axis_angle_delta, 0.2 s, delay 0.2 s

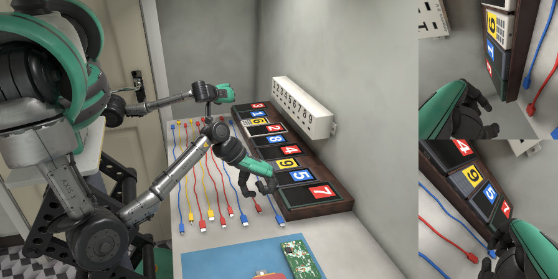R 445 -185 893, -3 -29 -96, 100 -8 0, 6, tips 18 32 107, 18 62 108, 6 43 74, -10 40 66, -21 39 60. L 506 349 939, 10 84 -54, -99 11 -2, 12, tips 15 -28 125, 15 -65 125, 6 -44 74, -10 -40 66, -22 -39 60. Base. Camera 214 -686 1418, 18 83 -52, 97 -25 -6

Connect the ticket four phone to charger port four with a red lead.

right position: 0.1 1.0 -2.5; rotation: 0.98 -0.07 0.20 12.7; thumb: 0.0 0.0 0.0; middle: 0.0 0.0 0.0; ring: 0.0 0.0 0.0; little: 0.0 0.0 0.0
left position: -0.4 0.1 -5.7; rotation: -0.09 0.34 0.94 1.5; gripper: 1.1; thumb: 0.0 -0.1 -0.1; index: -0.1 0.0 0.0; middle: 0.0 0.0 0.0; ring: 0.0 0.0 -0.1; little: 0.1 0.0 0.0
base: 0.0 0.0 0.0
